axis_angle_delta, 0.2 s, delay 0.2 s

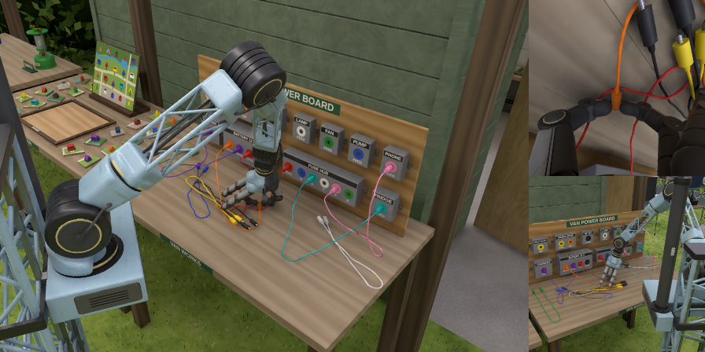R 610 361 8, -1 25 -97, -96 28 8, 11, tips 0 -20 158, 30 124 157, 0 14 160, -30 124 157. Base. Camera 178 -888 985, 29 79 -54, 94 -34 1

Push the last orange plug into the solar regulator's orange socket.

position: 0.0 0.0 -0.1; rotation: 0.32 0.93 -0.20 0.1; gripper: 0.0; thumb: 0.0 0.4 -0.2; index: 0.0 -0.3 0.3; middle: 0.0 -0.6 -0.2; ring: 0.0 -0.3 0.2
base: 0.0 0.0 0.0
